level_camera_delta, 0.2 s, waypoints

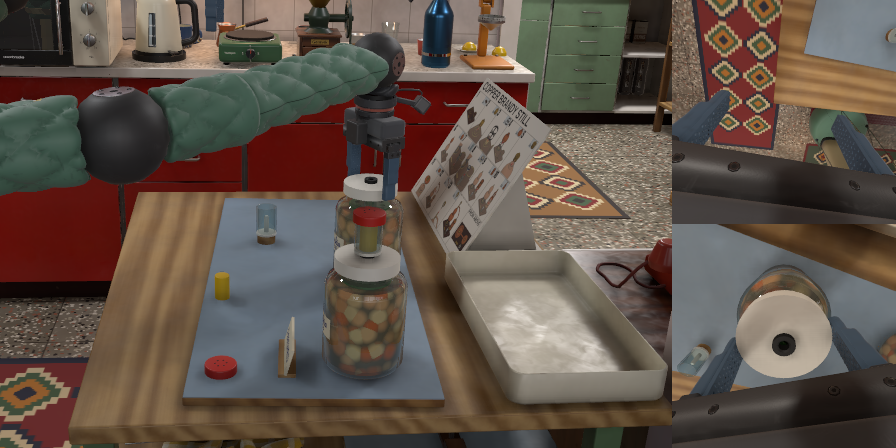R 76 480 1419, 0 100 0, 55 0 -83, 90. L -237 284 1847, 0 100 0, 0 0 -100, 110. Camera 661, 1 36 93, 100 -4 0

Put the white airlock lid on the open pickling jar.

R500504500500521500490 L500500500500500500500
